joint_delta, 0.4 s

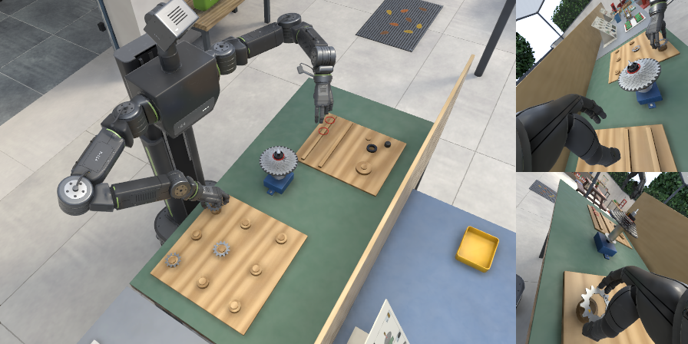R joints 91 72 -116 139 -120 36 -163, 355 -151 52, 1 3 -100, 52 86 3, 57, tips 13 5 104, 20 74 105, 5 74 105, -8 34 51, -18 34 47. L joints 88 82 -76 115 104 -65 -16, 454 296 213, 0 1 -100, -66 75 0, 49, tips 13 -8 104, 20 -70 105, 5 -70 106, -9 -33 56, -18 -32 50. Torso joints 717. Base. Camera 1067 -626 1259, -45 44 -78, 74 67 -4

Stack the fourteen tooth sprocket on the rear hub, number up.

R505477520507486524556485t500504500i500498500m500497500r500500500l500500500 L500500500500500500500501t500500500i500500500m500500500r500500500l500500500
